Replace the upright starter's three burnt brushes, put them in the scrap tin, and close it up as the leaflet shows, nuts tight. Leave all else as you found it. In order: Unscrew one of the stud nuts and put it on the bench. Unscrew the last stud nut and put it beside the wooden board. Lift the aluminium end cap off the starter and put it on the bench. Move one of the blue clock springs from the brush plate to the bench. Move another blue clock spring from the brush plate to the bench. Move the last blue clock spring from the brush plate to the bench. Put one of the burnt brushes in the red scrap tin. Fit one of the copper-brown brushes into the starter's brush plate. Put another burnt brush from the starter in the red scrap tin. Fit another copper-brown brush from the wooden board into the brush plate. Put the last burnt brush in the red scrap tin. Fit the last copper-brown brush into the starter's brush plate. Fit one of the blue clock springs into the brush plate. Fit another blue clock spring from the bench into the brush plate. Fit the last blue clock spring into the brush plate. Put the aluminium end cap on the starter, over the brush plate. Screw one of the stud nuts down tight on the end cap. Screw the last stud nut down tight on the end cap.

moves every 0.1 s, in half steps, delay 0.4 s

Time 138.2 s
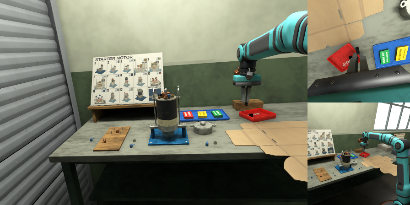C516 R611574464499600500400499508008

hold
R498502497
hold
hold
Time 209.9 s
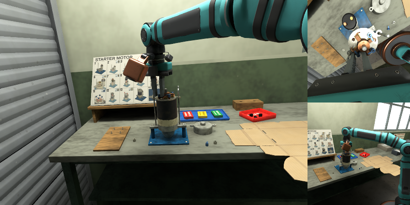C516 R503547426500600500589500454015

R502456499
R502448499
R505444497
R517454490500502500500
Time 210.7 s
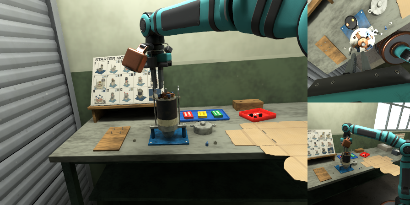C516 R503537426500600500589500454015

R593548462500516500500
R595572461500516500500
R593590462500516500500
R586606466500516500500
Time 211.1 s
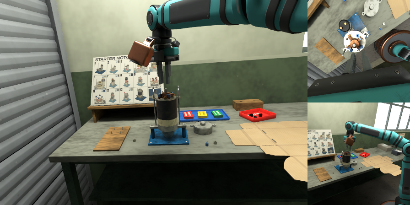C516 R513535422500600500586500449018

R579618470500516500500
R569626475500516500500
R562628479499514498500
R549622482501512497500
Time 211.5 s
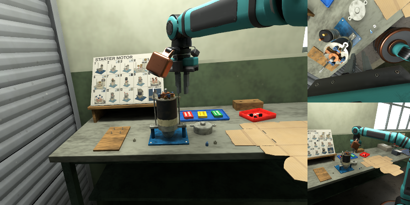C516 R528546417499600500581500442018

R541614484502510499500
R527598487500508500500
R517580490500506500500
R505554493
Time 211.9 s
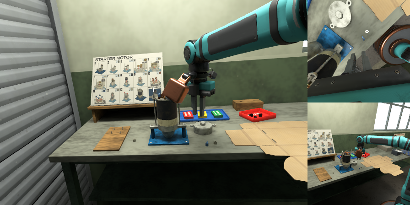C516 R540568412499600500575500434018

R498532492
R496512493
hold
hold
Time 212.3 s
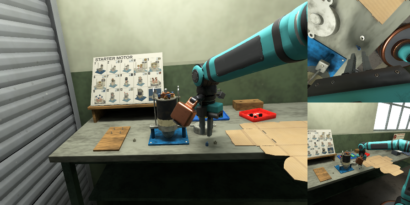C516 R546589410500600500572500430018

hold
hold
hold
R500498500
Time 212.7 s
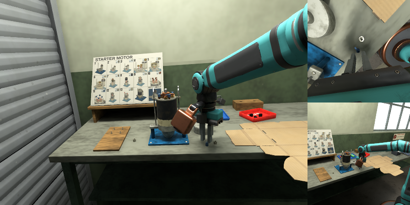C516 R546592409500600500571500430018

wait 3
R502504499500498500500
R502512499500496500500
R501520502
R500522500
R500520500
R501514497
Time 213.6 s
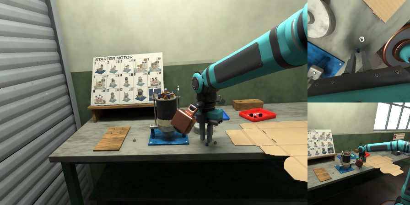C516 R546592410500600500572500430018

hold
hold
hold
R500498500500498500482
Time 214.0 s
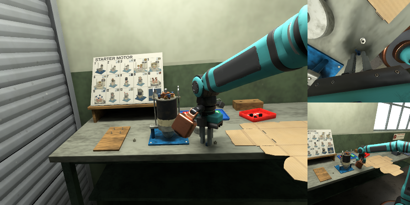C516 R546596410500600500573500431018

hold
hold
R501498497
hold
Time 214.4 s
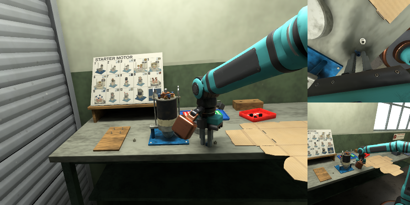C516 R546597410500600500573500431018

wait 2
R499490498
R499482498
R501466497
R502454499501502502500
R498432505500510500500
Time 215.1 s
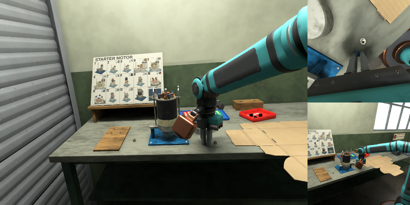C516 R546597410500600500573500432010

R492410514500520500500
R485388522500532500500
R478374531500542500500
R471364539500552500500
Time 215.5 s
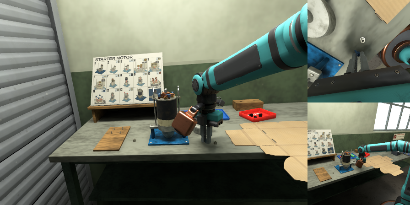C516 R546591410500600500573500431010

R464360546500560500500
R454362549500568500500
R444366552502570499500
R433378553502572499500
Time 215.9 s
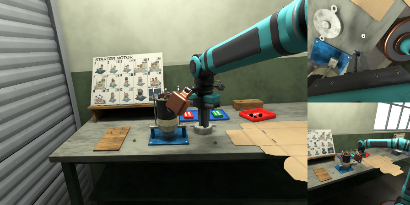C516 R544574413500600500561500420010

R425392554500570500500
R416416551500568500500
R412436547500564500500
R411462541500556500500
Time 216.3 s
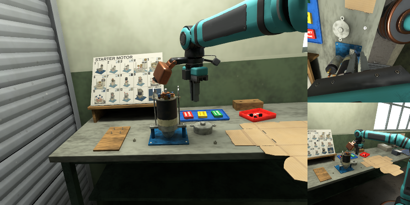C516 R536550422500600500525500403010

R415482536501550502500
R427508529501538502500
R444526522503530501500
R466540512
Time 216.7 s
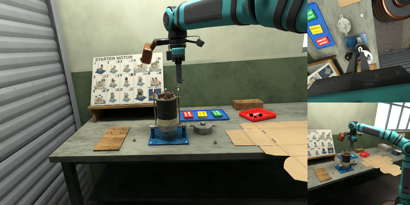C516 R522534431500600499483499401010

R486546503500508500500
R495540498
R497530499
hold
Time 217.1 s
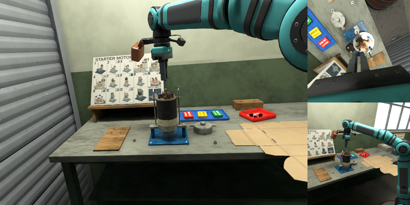C516 R508535437500600500457500410010

hold
hold
R501498497
hold
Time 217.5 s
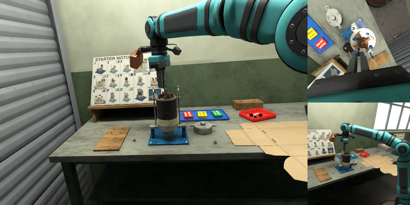C516 R506542438500600500455500411010

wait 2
R501500497
R499504498500498500500
R499508498
R499510498
R501510497
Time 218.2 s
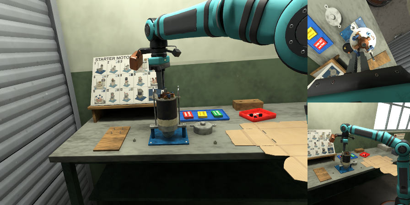C516 R506542438500600500455500411010

R501508497
R501510497
R500512500
R500510500
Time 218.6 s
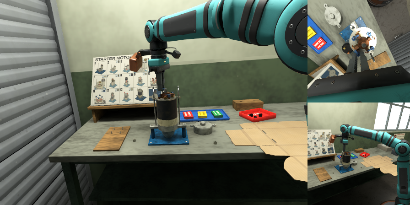C516 R506544438500600500456500410010

R500510500
R499508498
hold
hold
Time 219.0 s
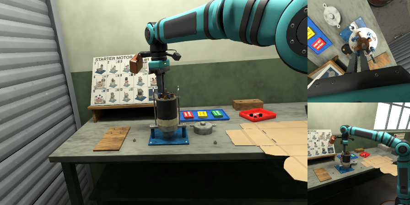C516 R506546438500600499456500410010

R501498497
hold
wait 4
R499498498500500500510
R499498498500500500505
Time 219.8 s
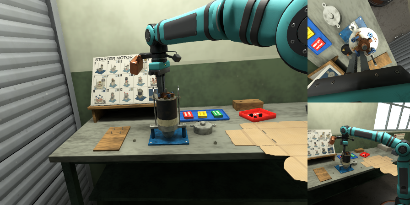C516 R506547438500600500456500410010

hold
R502496499
R502492499
R502488499
R501482497
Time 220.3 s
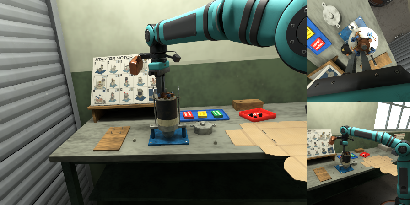C516 R506547438500600500456500410015

R501470497
R501456497
R501446497
R504444500
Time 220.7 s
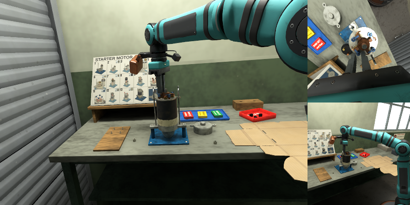C516 R506546438500600500456500410015

R521454504500510500500
R542470509500522500525
R568494515500540500500
R586514519500552500500
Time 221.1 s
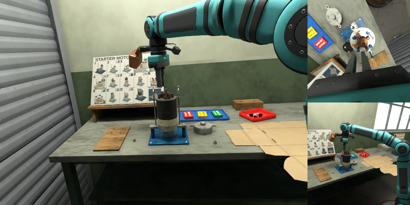C516 R506538438500600500456500410015

R600540520500564500500
R606562517502570499500
R605586512502576499500
R598602507502578499500
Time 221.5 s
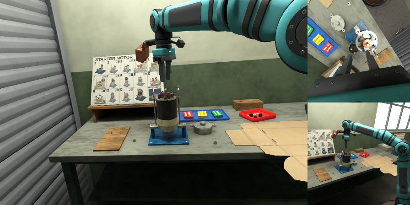C516 R514535440500600500442500418040

R591616502502578499500
R580624499502576499500
R569624496499570498500
R556618494499562498500
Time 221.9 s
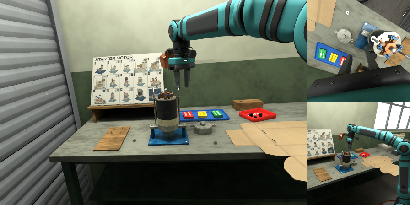C516 R534549443499600500410499456040

R543602494502550499500
R532584496502538499500
R521556500502522499500
R511534503
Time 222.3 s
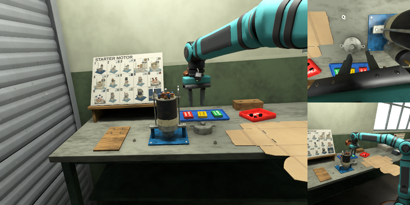C516 R547571443499600499400499499040

R505514504
hold
hold
hold
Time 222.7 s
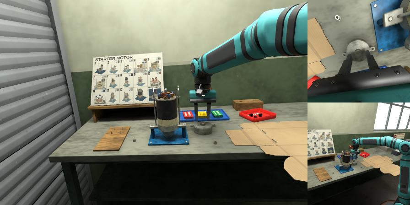C516 R551583443500600500401500517040

R499504498
R502512499500498500500
R502520499
R502522499
R501520497
R501514497
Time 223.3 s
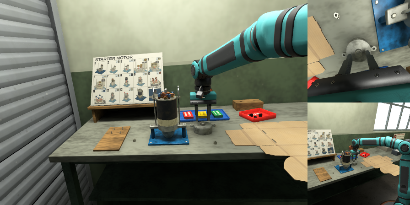C516 R552585444500600500401500517040

hold
hold
hold
R499498498500500500460
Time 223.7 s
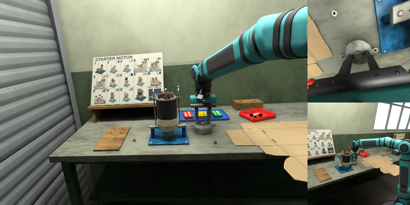C516 R552589444500600500401500516040

hold
hold
hold
hold
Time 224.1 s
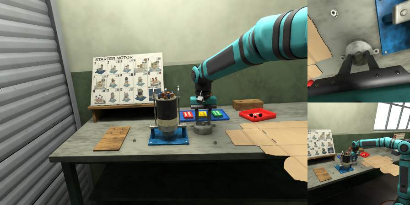C516 R552590444500600500401500516040

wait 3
R499490498
R499480498
R499464498
R499450498
R489426501
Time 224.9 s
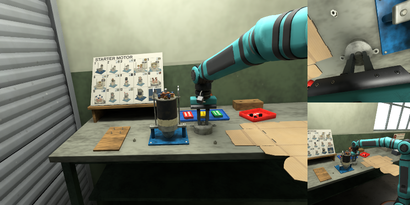C516 R552590444500600500401500516023

R477402508
R459376513
R446362514500498500500
R435356511
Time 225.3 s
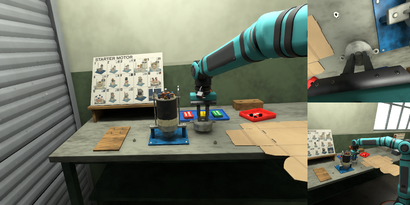C516 R552584444500600500401500516023

R430354507500498500500
R421358498500496500500
R417362487
R410378470500496500500
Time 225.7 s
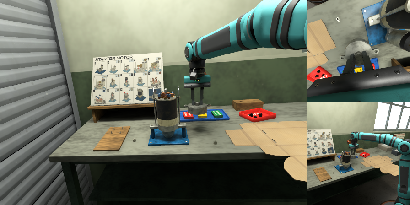C516 R544563447500600500401500515023

R409394457501496502500
R411422442501494502500
R420448435499494503500
R433480434498494501500
